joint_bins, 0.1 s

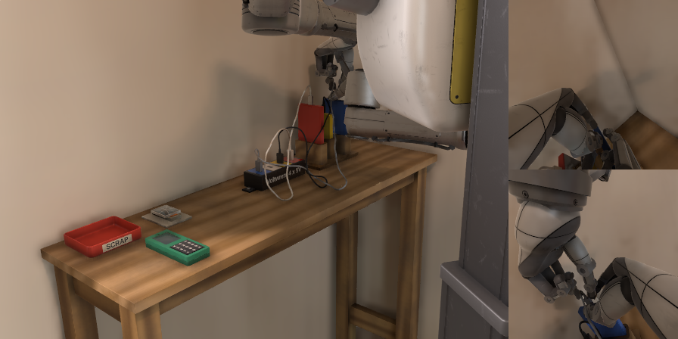R joints 36 11 -44 73 -40 -64 153, 803 -75 154, 85 35 -40, 42 -91 9, 7, tips 16 34 134, 17 67 135, 7 48 78, -11 44 69. L joints 79 9 -79 57 38 -77 100, 810 -71 177, 11 -4 -99, -91 -41 -9, 6, tips 16 -34 134, 17 -66 136, 7 -47 80, -11 -44 70. Torso joints 745. Base. Camera -574 415 449, 93 -18 -31, -20 -98 -4

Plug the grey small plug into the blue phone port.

128 128 128 128 128 128 128 21 128 128 128 128 128 128 128 128 128 128 128 128 128 128 128 128 128 128 128 16 128 127 129 128 128 128 128 128 128 128 128 128 128 128 128 128
